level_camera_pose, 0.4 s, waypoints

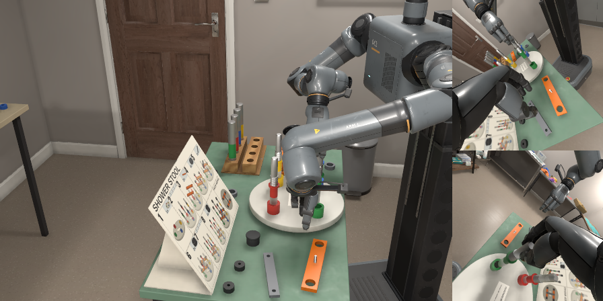R 264 654 1243, -1 100 -1, -19 -1 -98, 11, tips 17 32 123, 25 61 126, 6 58 123, -14 43 57. L 181 683 950, 0 100 0, -18 0 -98, 36, tips 16 -20 124, 26 -73 125, 6 -73 124, -13 -40 66. Base. Camera 916, -1 46 89, 100 3 0
R566663561499600499481499402011t500500500i500500500m500500500r500500500 L545671488500600500482500402036t500500500i500500500m500500500r500500500 B500500500

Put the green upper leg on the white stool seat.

R567666561499600499481499402000t504525490i498480492m500492497 L545671488500600500482500402037i500499500
